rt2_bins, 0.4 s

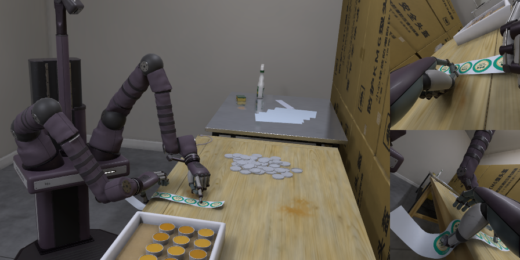R 464 201 0, -27 58 -77, -33 69 64, 80, tips 15 -5 140, 21 89 141, 4 90 141, -12 90 136, -28 93 121. L 566 334 -13, 32 -14 -94, -94 8 -33, 0, tips 34 -89 105, 30 -116 140, 5 -31 67, -8 -30 61, -21 -30 56. Camera 1867 -539 727, -80 53 -28, 54 84 4

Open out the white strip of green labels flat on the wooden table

0 128 128 128 128 128 128 78 128 128 128 128 128 128 128 128 128 128 128 128 128 128 128 146 146 128 128 128 128 255 128 128 128 128 128 128 128 128 128 128 128 128 128 128 128
